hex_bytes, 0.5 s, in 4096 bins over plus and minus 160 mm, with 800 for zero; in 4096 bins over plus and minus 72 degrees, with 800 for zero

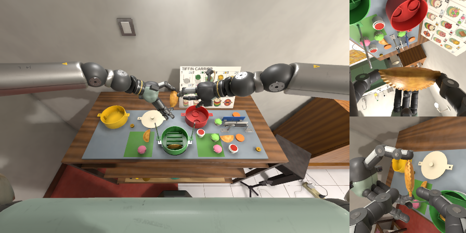R 39 360 392, -76 54 36, 64 70 32, 24, tips 0 -22 145, 23 103 129, 0 20 147, -23 103 129. L -15 395 412, 79 58 20, 10 -44 89, 79, tips 0 50 145, 23 -91 139, 0 -46 146, -23 -89 140. Base. Head 0 52. Camera 700, 0 79 61, 100 0 0

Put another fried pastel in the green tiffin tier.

7ED8019987D183D812CDE8008008008008008008008008008008008008008008008008008007E4800800800800800800800800800800800800800800800800800
